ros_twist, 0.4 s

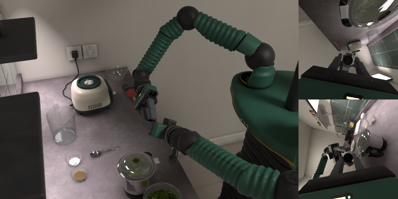R 504 -156 1124, 10 98 -17, 44 -20 -87, 33. L 506 -132 1120, 19 -89 -41, 89 -1 45, 48. Camera 746 717 1846, -21 -79 -57, -97 26 0

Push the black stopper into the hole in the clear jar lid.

right_twist: {linear: {x: 0.018, y: 0.023, z: 0.006}, angular: {x: -0.25, y: 0.07, z: -0.06}}
right_gripper: {position: 0.001}
left_twist: {linear: {x: -0.032, y: 0.115, z: 0.045}, angular: {x: 0.38, y: -0.18, z: -0.38}}
left_gripper: {position: 0.048}
